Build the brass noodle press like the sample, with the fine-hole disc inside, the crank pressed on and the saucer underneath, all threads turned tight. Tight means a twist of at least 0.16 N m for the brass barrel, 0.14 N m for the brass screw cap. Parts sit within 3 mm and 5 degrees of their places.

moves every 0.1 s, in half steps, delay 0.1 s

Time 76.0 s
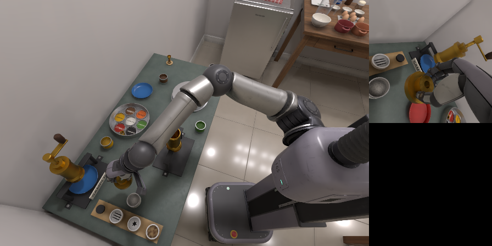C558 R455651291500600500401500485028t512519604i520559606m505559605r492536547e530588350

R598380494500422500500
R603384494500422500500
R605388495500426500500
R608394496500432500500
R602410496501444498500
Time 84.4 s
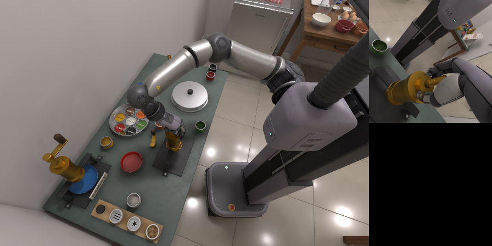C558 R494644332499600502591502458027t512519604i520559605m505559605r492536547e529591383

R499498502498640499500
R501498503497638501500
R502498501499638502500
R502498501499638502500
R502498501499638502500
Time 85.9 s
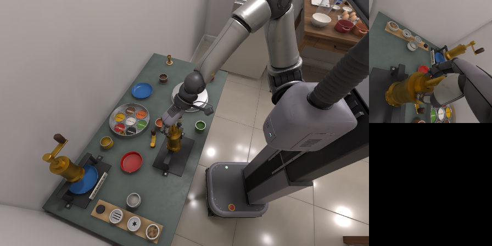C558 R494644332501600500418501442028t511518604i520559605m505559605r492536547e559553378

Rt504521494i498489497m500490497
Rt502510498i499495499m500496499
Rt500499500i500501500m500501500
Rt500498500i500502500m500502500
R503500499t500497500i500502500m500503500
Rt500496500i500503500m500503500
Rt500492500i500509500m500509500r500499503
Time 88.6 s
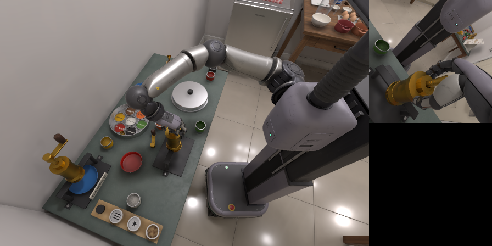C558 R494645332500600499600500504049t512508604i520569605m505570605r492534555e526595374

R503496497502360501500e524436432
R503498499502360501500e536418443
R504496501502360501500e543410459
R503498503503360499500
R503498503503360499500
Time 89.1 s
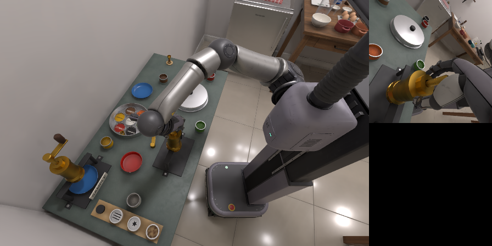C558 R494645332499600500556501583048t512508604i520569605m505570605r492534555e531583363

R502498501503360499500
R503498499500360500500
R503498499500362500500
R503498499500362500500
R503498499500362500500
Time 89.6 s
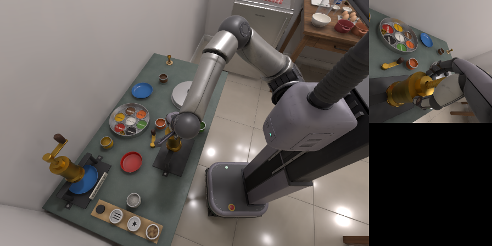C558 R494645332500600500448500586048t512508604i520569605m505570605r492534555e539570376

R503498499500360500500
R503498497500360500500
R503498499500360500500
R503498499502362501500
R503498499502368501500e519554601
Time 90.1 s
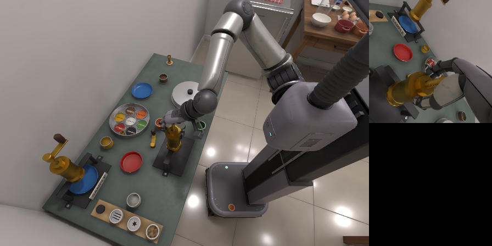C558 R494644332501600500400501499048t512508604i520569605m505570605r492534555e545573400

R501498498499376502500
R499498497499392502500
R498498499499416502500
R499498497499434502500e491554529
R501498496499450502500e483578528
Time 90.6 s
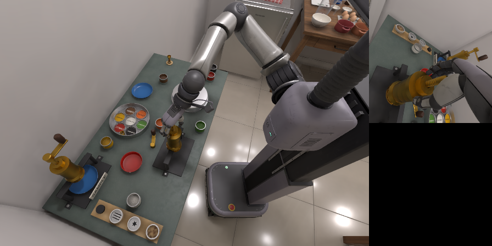C558 R494644333500600501432501427048t512508604i520569605m505570605r492534555e546585413

R501498498500468500500
hold
R500498500500496500500
hold
hold
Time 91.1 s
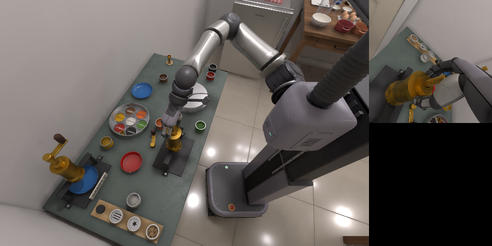C558 R494644333500600500446500416048t512508604i520569605m505570605r492534555e544592415

Rt500502500i500498500m500498500
Rt500506500i500495500m500495500
Rm500495500
Rt500505500i500495500m500495500
Rt500504500i500495500m500495500
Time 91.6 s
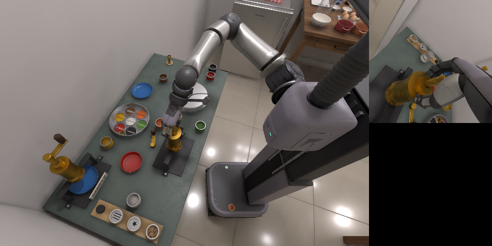C558 R494644333500600500446500416040t513513604i520565605m505566605r492534555e544592416

Rt500504500i500495500m500495500
Rt500504500i500495500m500495500
Rt500504500i500499500m500494500
Rt500501500i500501500m500500499
R503500499t500506499i500496499m500497499
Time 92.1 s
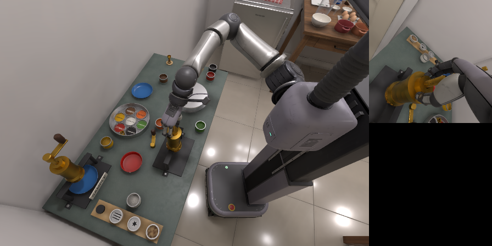C558 R494644332500600500446500416030t513518604i520560605m505561605r492534555e544592415

Rt501515497i499491498m500493497r500500498
Rt501516496m500491497
Rt501516496i499491498m499490497r500500497
R501498498500520500500i499491498
R501498498500548500500t501516496r500500498e505478493
R503500499502580501500i499490498m500490497r500500498
R503500499502602501500t501517496r500500498
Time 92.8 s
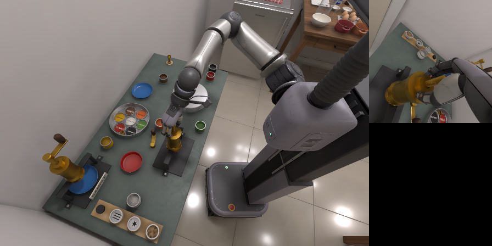C558 R494644332501600501428501430028t513519604i520560605m505560605r492534551e545589414

R501500498500620500500t502518495m500489497r500500498e484450445
R501500498499630502500t502520494i498489497m500488496r500500498
R501500498499638502500t502522493i498488497r500501498
R501500498501640503500
R501500498501640503500m499488496r500501499e462478385
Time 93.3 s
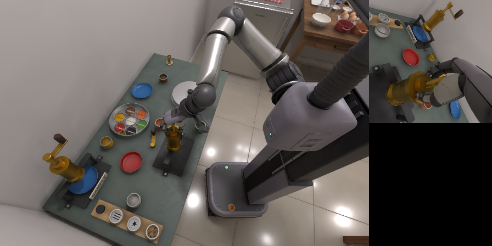C558 R494644332501600500402501517028t512519604i520559605m506560605r492535548e539579398

R503500499501640503500
R502500501501640503500
R502500501502640501500t503522493i498489497r500501499e477508397
R503500499502640501500e493496395
R504500500502640501500e503490396
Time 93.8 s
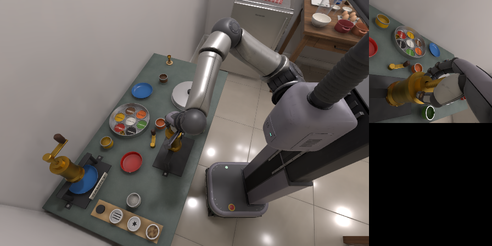C558 R494645332501600500465500594028t513519604i520559605m505559605r492536547e533578375

R504500500501638503500e505498408
R503500499499638502500e499514429
R503500499499638502500
R503500499499640502500
R503500499500640500500
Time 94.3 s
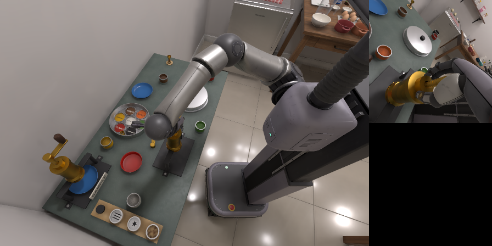C558 R494645332500600500563500578028t513519604i520559605m505559605r492536547e532581361

R503500499500638500500
R503500499500638500500e482528559
R503500499500640500500e484530594
R502500501500640500500e488534622
R502500501500640500500e501538639
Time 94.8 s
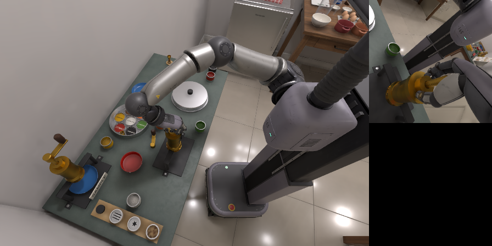C558 R494645332500600501599501486028t513519604i520559605m505559605r492536547e528588375

R503500499500640500500e513542646
R501498498500640500500e531530640
R500498500497640501500
R500498500499640502500
R501498498499636502500
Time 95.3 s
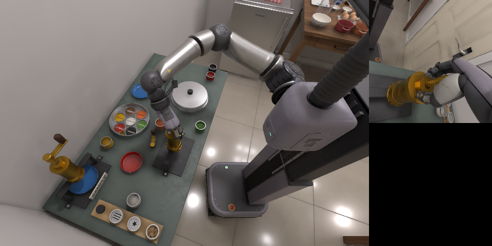C558 R494645332500600502538501408028t513519604i520559605m505560605r492536547e535591402

R501498498497626501500t501522494
R503498499497608503500
R501498498497590503500
R501498498499576502500
R499498497499568502500t508522494i498490498e543402448
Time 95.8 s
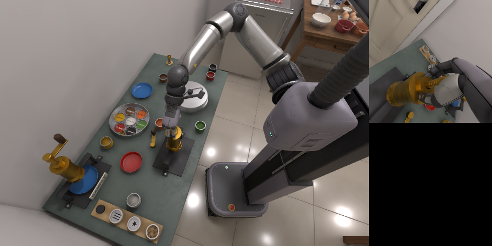C558 R494645332501600500467501406027t507519604i520558605m505560605r492536547e545581408

R499498497499564502500e548388413
R501498498502562501500t512522494m500487496
R497498501502552501500
R497498503502534501500t515522494
hold
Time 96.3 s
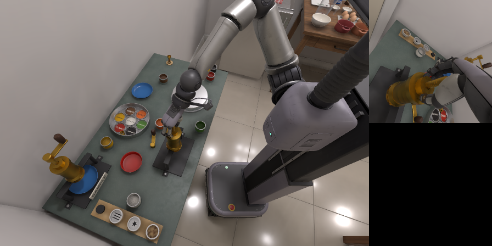C558 R494645332501600500430500428026t505519603i521558605m506559605r492536547e554560392

Rt516523493i498490497m499489496
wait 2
Rt512517496i498491498m499492498
Rt504506499i499497499m500497499
Rt500499500i500501500m500501500
Rt500498500i500502500m500502500
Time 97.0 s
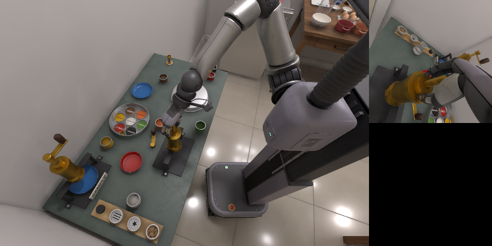C558 R494645333500600500428500431028t506519604i521559605m506560605r492536547e556557388

Rt500496500i500503500m500503500
Rt501496500i500504500m500504500
Rt504489501i499511500m500511500r500499504
Rt505491501i499509500m500509500r500498505
Rt505494501m499506500r500498506
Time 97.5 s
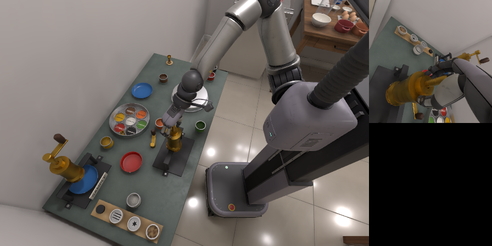C558 R494645332501600500427501431047t509510604i521569606m506570606r492535550e556557387

Rm499501500r500499504
Rt502500500r500500503
Rr500500502
hold
Rr500500501
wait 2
R501498496500476500500
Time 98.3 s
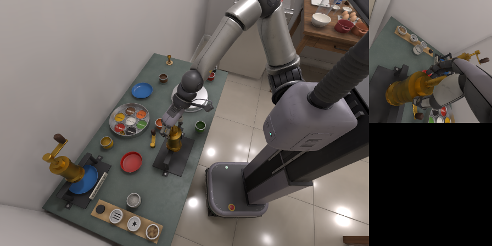C558 R494645332500600500427501431050t512508605i520571605m505571606r492534555e556557387

R501498496500450500500
R500500500500426500500
R498500506499412502500e445610595
R499498504499412502500e448610570
R500498500497422501500
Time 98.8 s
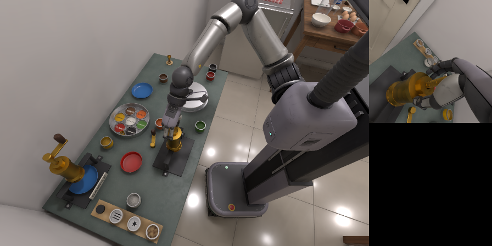C558 R494645332500600501464501407050t512508605i520571605m505571606r492534555e548570402

R501498498500450500500
R501498498500474500500
R503498499
hold
hold
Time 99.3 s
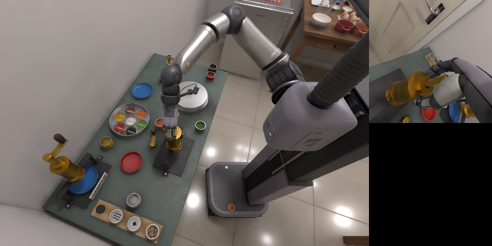C558 R494645333500600500493500400050t512508605i520571605m505571606r492534555e543582407

hold
Rt501505500i500495500m500495500
hold
Rm500495500
Rt500504500i500495500m500494500
Rt500504500i500495500m500494500
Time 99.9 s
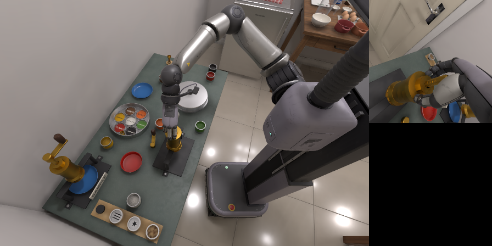C558 R494645333500600500492500400040t513513605i520566605m505565606r492534555e543582407

Rt500504500i500495500m500494500
Rt500504500i500494500m500494500
Rt500504500i500494500m500499500
Rt500499500i500497500m500500499
Rt501510498i499495499m500494498r500500499
Rt501520495i498491498m500488496r500500497
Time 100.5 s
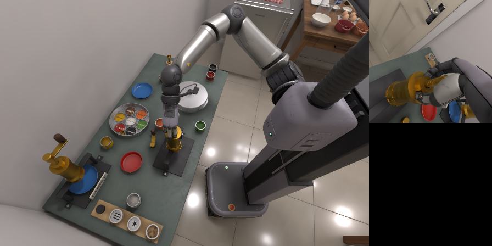C558 R494645332500600500492500400030t513517605i520560606m505560605r492534555e543582407

Rt501521494i498490497
R501498498500512500500t501520494i499489497m500488496
R501498498500534500500i499489497r500500498
R501498498500552500500r500500498
R501498498500558500500t502521494m499487496r500500498
R501498498500558500500t505524493i498489497m499486495r500500498
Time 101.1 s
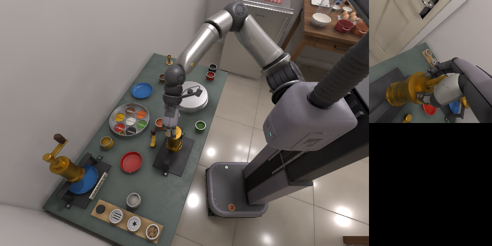C558 R494645332500600500473501404028t510518604i521558605m506560605r492534551e546575406

R498498499500556500500t508527491i498488496m499484494r500500498
R497498501500556500500t511528491m499483494r500500498
R497498501500558500500t513528491i497490497r500501498
R495498502501548503500t515528490m497482493
R494498504501532503500
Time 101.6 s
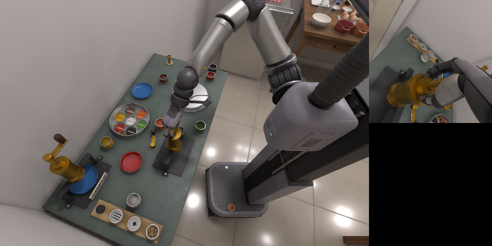C558 R495645332501600500438501422025t504519603i521555604m508561606r492535548e553561393

Rt518528490m497481492r500501499
hold
Rt521528490m497480492
hold
Rt516522494i498493498m497484494
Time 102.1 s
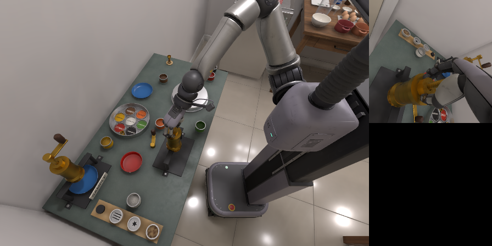C558 R495645331500600500431500427025t504520603i521555605m508561606r492536547e555558390

Rt506508499i499498499m499494498
Rt493498499i500501500m501501500
R489498507500504500500t490496499i500503500m501502500
Rt491495499i500504500m500503500
R492500505t495496499i500504500m500504500
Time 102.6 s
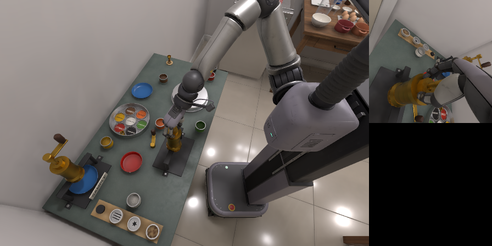C558 R495645332500600500430500428031t507517604i522558605m509564606r492536547e555558389

Rt502489500i499512500m499510499r500499504
R503500499t506491501i499514500m498507499r500498505
Rt507494501i498511500m497504499r500498507
Rt505498501i499503500m498500500
Rr500500503
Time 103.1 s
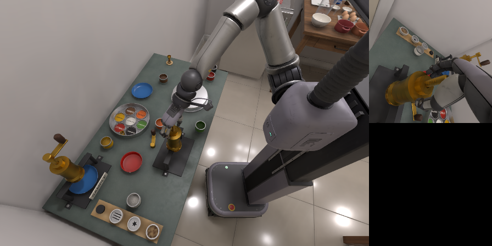C558 R494645333500600500430500429052t510508604i520572605m506572605r492534553e555558389

Rt502500500r500500502
hold
hold
R501486498t501506500i500495500m500495500
R501468498500498500500
R501438498500494500500i500495500m500495500
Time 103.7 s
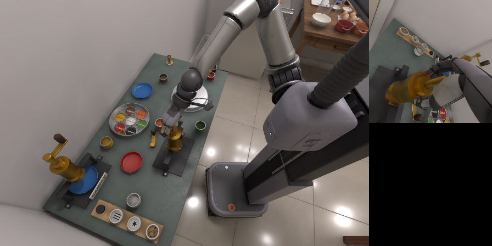C558 R494643332500600500430500428044t513511604i520568605m506568605r492534555e556558390

R503414499500488500500i500499500m499498500
R501404498500482500500t500511499i500494500m499494499r500500499
R498412499500480500500t500503500i500498500m500498500r499500500
R486446503500480500500t501513498i499492499m500493498r500500498
R471486508500480500500t500496500i500501500m500501500r500500501
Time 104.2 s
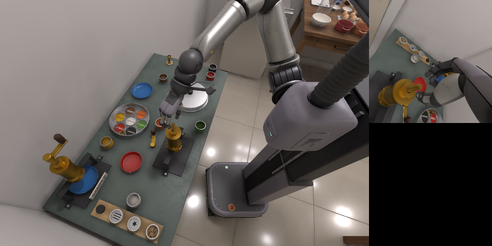C558 R493626333500600500439500421031t513519604i520562605m505563605r491534555e559559398

R455534513500474500500
R442574517500466500500r500500501
R435606518500458500500
R430626521500454500500e408630517
R435638520500452500500e413648510
